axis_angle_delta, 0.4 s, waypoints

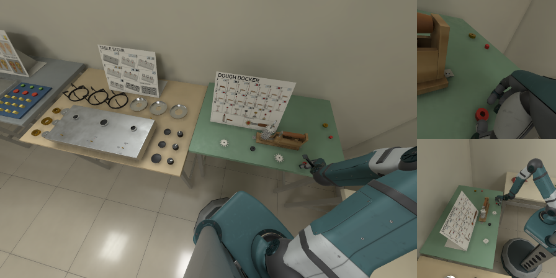R 554 54 8, 11 31 -95, 94 -35 -1, 19, tips 16 23 106, 17 71 108, 6 44 74. Base. Head 50 62. Camera -18 222 763, 30 36 -88, 76 -65 0

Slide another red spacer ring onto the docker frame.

position: 0.2 0.2 -1.2; rotation: -0.25 -0.96 0.14 0.2; thumb: 0.0 0.0 0.0; index: 0.0 0.0 0.1; middle: 0.0 0.0 0.0
